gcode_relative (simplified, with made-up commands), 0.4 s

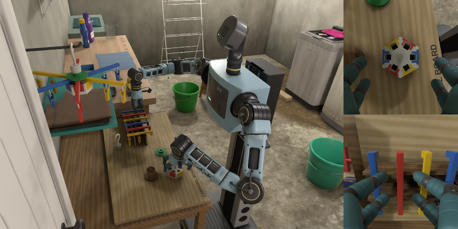R 424 -400 918, 0 0 -100, -1 100 0, 35, tips 19 -25 131, 19 26 131, -19 25 131, -19 -25 131. L 327 87 879, -6 -42 -91, -99 16 0, 95, tips 19 56 131, 19 -55 131, -19 -55 131, -19 56 131. Base. Camera 612 944 1750, -24 -80 -54, -96 28 1

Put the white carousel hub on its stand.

T1 G91 G1 X0.0 Y0.0 Z0.0 A0.0 B0.0 C0.0 S35.1
T2 G91 G1 X-1.5 Y-13.7 Z-26.1 A0.0 B0.0 C0.0 S80.3
T2 M100 (thumb) 0.0 -8.8 0.0
T2 M100 (index) 0.0 8.2 0.1
T2 M100 (middle) 0.0 8.2 0.1
T2 M100 (ring) 0.0 -7.6 0.1
